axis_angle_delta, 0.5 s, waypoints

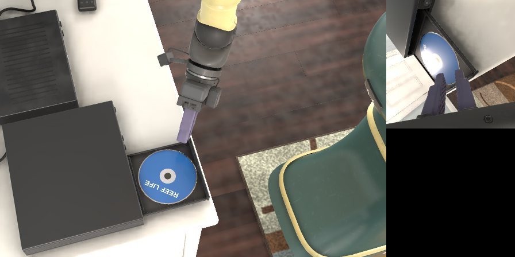R 509 -63 65, 40 55 -74, -44 -59 -68, 16. Camera 687 421 1096, -17 -42 -89, -96 28 5

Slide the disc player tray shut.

position: -2.1 0.3 -0.3; rotation: 0.33 -0.31 -0.89 4.6; gripper: 0.8
